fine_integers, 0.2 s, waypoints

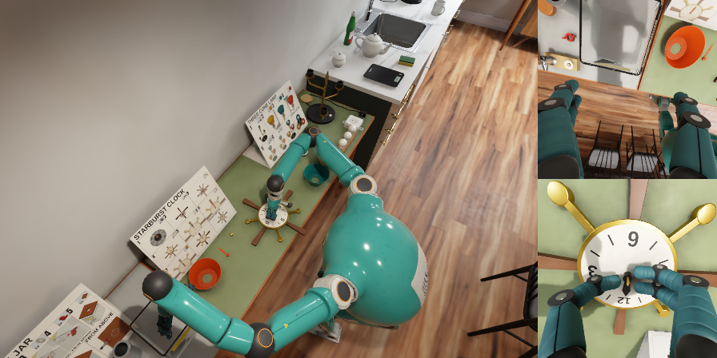R 436 -98 38, 0 1 -100, -3 100 1, 15, tips 0 -17 129, 12 15 130, -12 16 131. L 519 480 291, 0 0 -100, 0 -100 0, 126, tips 0 75 145, 12 -74 147, -12 -74 147. Base. Camera 163 603 1298, 24 -56 -80, -92 -39 0
43591,-9760,3814,425,-31402,-125,1495,0,-1668,12894,1152,1494,13014,-1151,1579,13060,51861,48032,29130,31411,15,2,12610,0,7514,14544,1152,-7405,14655,-1152,-7405,14655,0,0,0

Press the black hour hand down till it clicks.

43460,-9707,3713,426,-31403,-124,601,0,-1171,12995,1152,1174,13088,-1151,1079,13060,51840,48014,29115,31408,10,0,12610,0,7515,14544,1151,-7405,14655,-1151,-7405,14655,-1,-20,-1
